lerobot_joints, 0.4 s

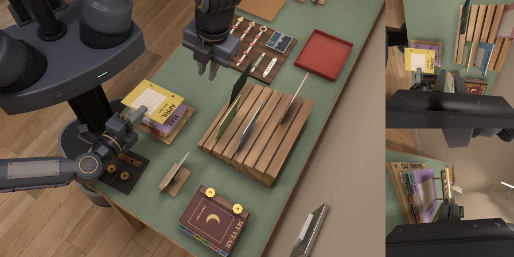R joints 35 93 50 96 -7 44 -24, 350 98 911, -40 91 -14, -9 11 99, 2. L joints -2 21 0 94 -20 70 -55, 454 242 1089, -5 -3 -100, 91 41 -5, 18. Torso joints 582. Base. Camera 827 -42 1654, -41 26 -87, 56 83 -1
{"right_j1.pos": 35.0, "right_j2.pos": 92.6, "right_j3.pos": 50.0, "right_j4.pos": 96.2, "right_j5.pos": -7.1, "right_j6.pos": 44.5, "right_j7.pos": -24.0, "right_grip.pos": 2, "left_j1.pos": -2.3, "left_j2.pos": 20.8, "left_j3.pos": 0.3, "left_j4.pos": 94.1, "left_j5.pos": -19.8, "left_j6.pos": 69.8, "left_j7.pos": -55.3, "left_grip.pos": 16, "t1.pos": 582.0, "forward.pos": 0.0, "left.pos": 0.0, "turn_left.pos": 0.0}

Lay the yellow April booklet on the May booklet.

{"right_j1.pos": 34.7, "right_j2.pos": 94.0, "right_j3.pos": 48.5, "right_j4.pos": 94.4, "right_j5.pos": -7.0, "right_j6.pos": 45.1, "right_j7.pos": -23.8, "right_grip.pos": 0, "left_j1.pos": -2.8, "left_j2.pos": 19.2, "left_j3.pos": -0.1, "left_j4.pos": 96.1, "left_j5.pos": -21.7, "left_j6.pos": 67.1, "left_j7.pos": -54.3, "left_grip.pos": 16, "t1.pos": 582.0, "forward.pos": 0.0, "left.pos": 0.0, "turn_left.pos": 0.0}
